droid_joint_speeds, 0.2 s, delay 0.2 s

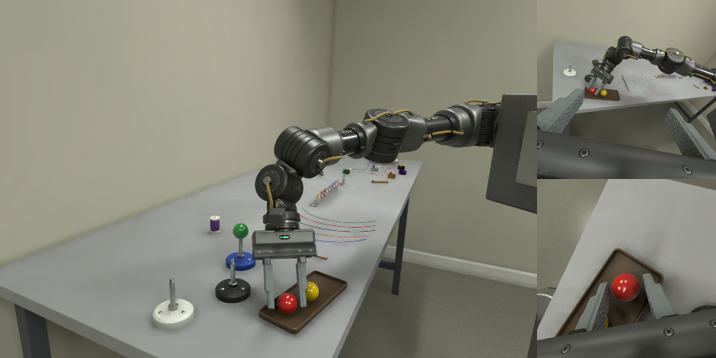R joints 90 -2 -111 19 -56 43 -128, 747 -76 875, 15 50 -85, 96 -28 0, 44. L joints 91 57 -55 86 -64 47 -105, 571 274 1206, 16 -94 -30, -97 -21 12, 110. Torso joints 662. Camera 991 413 1225, -38 -89 -24, -92 39 1

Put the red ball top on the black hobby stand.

[0.00, 0.00, 0.01, 0.00, -0.01, -0.01, -0.01, 0.98, 0.00, 0.00, 0.00, 0.00, 0.00, 0.00, 0.00, 0.00, 0.000]
